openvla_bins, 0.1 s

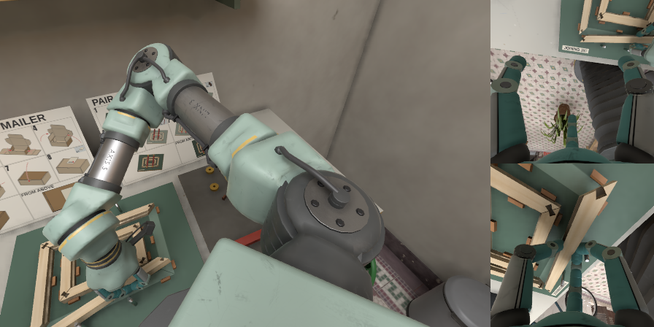R -261 269 511, -7 73 68, 45 63 -63, 13, tips 0 -22 146, 11 8 143, 1 8 144. L -417 233 246, 0 72 70, 42 -63 65, 142, tips 0 82 147, 71 -41 147, -71 -41 147. Base. Head -65 44. Camera 619, 0 -72 -70

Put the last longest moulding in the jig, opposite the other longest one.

128 129 128 129 127 137 42 128 128 128 128 128 128 128 128 128 128 128 128 128 128 128 255 128 128 128 128 128 128 128 128 128 128 128 128 128 128
